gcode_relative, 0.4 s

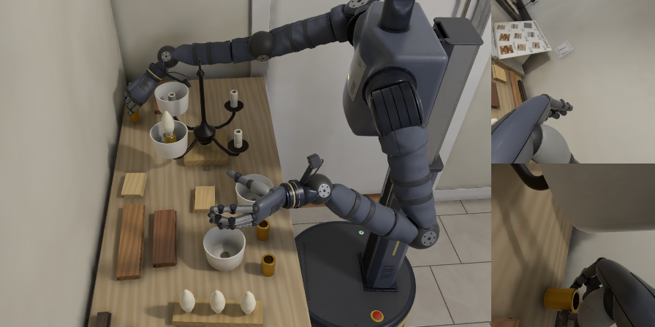R 803 -213 890, 54 -19 -82, 32 95 0, 17, tips 15 24 124, 15 68 125, 7 44 67, -10 40 60, -21 40 54. L 452 387 1129, 96 -25 13, -25 -97 -1, 96, tips 15 12 123, 21 -106 124, 4 -106 125, -13 -107 122, -28 -104 102. Base. Camera 389 1093 1894, 2 -72 -69, -100 -3 0

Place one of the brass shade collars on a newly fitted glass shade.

T1 G91 G1 X-7.0 Y2.6 Z65.1 A0.0 B0.0 C0.0 S1.9
T1 M100 (middle) 0.0 0.0 -3.2
T1 M100 (ring) 0.1 0.8 -1.7
T1 M100 (little) -0.4 1.3 -2.9
